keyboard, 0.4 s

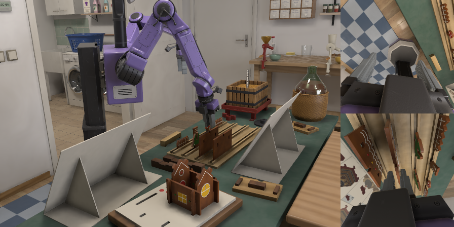R 160 479 1376, 15 97 20, -80 0 61, 17. L 58 315 1879, 0 100 -1, 19 -1 -98, 94. Camera 625, -1 29 96, 100 4 0

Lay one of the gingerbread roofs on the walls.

R> d5 f26 w5
